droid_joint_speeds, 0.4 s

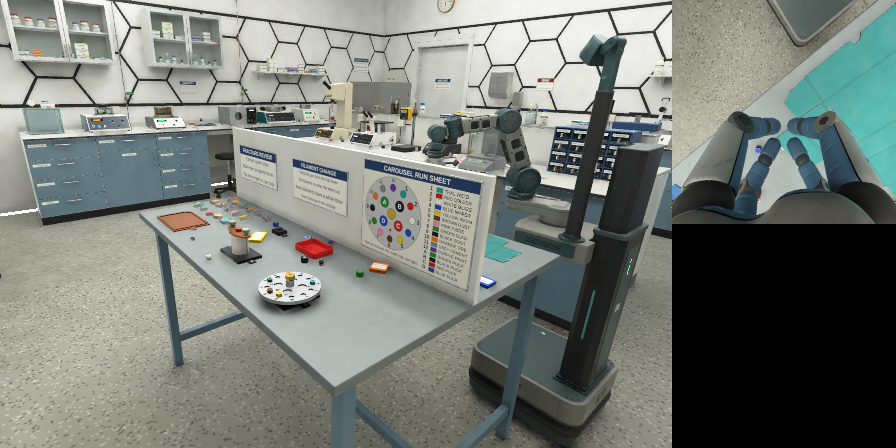R joints -12 -37 17 92 0 72 -48, 474 334 973, -1 -1 -100, -14 99 0, 20, tips 0 -19 157, 20 0 157, 0 20 157, -20 0 157. Torso joints 538. Base. Camera -581 1719 1407, 74 -59 -33, -62 -78 2

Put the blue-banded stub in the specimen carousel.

[-0.27, 0.58, 0.98, -1.23, -0.03, 0.26, -0.28, 0.88, 0.000, 0.000, 0.000, 0.000, 0.000, 0.000, 0.000, 0.000, 0.000, 0.000, 0.000, 0.000, 0.000, 0.000, 0.000, 0.000]
